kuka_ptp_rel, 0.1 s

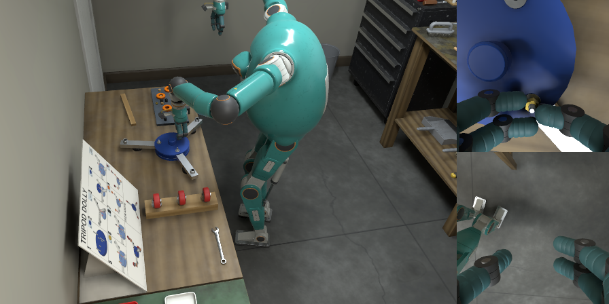R joints 70 97 -41 131 -69 96 -62, 307 -311 210, 0 0 -100, 47 -88 0, 40, tips 0 -29 145, 12 28 146, -12 28 146. L joints 65 85 -66 122 -93 77 -11, 365 318 40, 0 0 -100, 45 -89 0, 1, tips 0 11 130, 12 -13 131, -12 -2 128. Torso joints 483. Base. Camera 46 1694 1187, 6 -75 -66, -99 -13 5

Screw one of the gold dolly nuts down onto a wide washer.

R: PTP_REL {A1 -0.06, A2 0.15, A3 0.03, A4 0.04, A5 0.04, A6 -0.09, A7 -0.10}
R: GRIP(39.3)
L: PTP_REL {A1 -0.36, A2 -0.20, A3 0.56, A4 0.08, A5 -0.22, A6 0.19, A7 12.13}
L: GRIP(7.1)
L: SET_thumb({thumb_x 0.0, thumb_y 0.9, thumb_z 0.2})
